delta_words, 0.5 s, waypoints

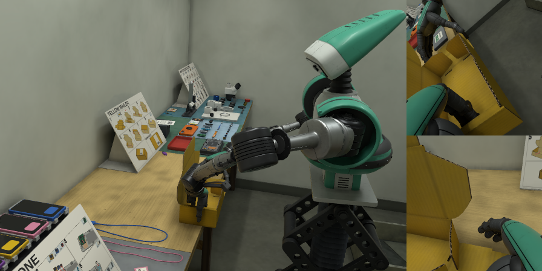R 69 691 1415, -12 74 -66, -99 -1 17, 96, tips 15 -23 118, 21 116 119, 4 116 119, -12 117 116, -29 113 95. L 28 706 1157, -2 100 -1, -18 -2 -98, 5, tips 16 -30 124, 23 -50 124, 6 -50 122, -10 -43 53, -22 -42 51. Base. Camera 1540, 2 33 94, 100 -6 0

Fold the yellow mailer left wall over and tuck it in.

R left 2 down 1 tipaway 0i500500500m500500500r500500500l500500500 L left 2 down 1 close 4t501483495i499504498m500502499r500500503l500500500
